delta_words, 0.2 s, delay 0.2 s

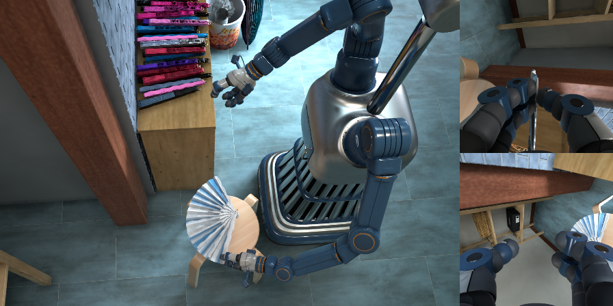R 33 1320 764, -70 64 -32, 63 76 14, 42, tips 0 -33 116, 15 32 117, -15 31 117. L 58 1752 340, -94 28 22, -27 -96 5, 0, tips 0 11 114, 15 -9 115, -15 -11 116. Camera 2392, 4 92 40, 100 -4 0

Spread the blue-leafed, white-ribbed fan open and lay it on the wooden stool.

R down 30t500500500i500501500m500500500 L down 30 tipaway 0t500494496i499504498m499506497
